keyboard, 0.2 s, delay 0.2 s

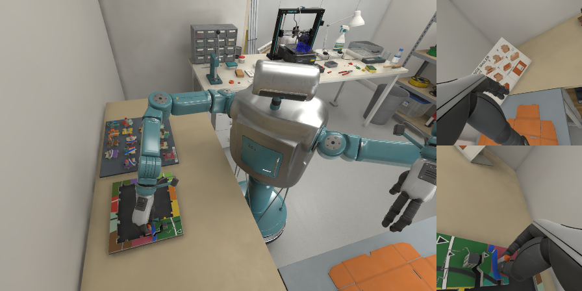R -207 731 362, 1 100 -1, -24 -1 -97, 2, tips 15 34 125, 16 57 126, 7 45 65. L 454 451 292, 0 100 0, 59 0 81, 96, tips 15 12 123, 21 -106 124, 4 -106 125. Base. Camera 1578, 3 68 74, 100 -5 0

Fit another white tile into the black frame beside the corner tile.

R> x2
